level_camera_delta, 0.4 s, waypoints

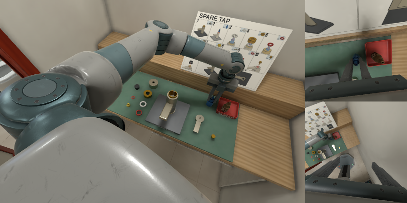R 415 -59 93, 12 99 -7, 54 -12 -83, 128. L 336 654 459, 0 100 0, 91 0 -41, 23. Base. Head 44 56. Camera 717, 0 83 56, 100 0 0

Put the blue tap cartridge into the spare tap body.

R500500500500500500500 L499478500500500500492 B500500500 E499500
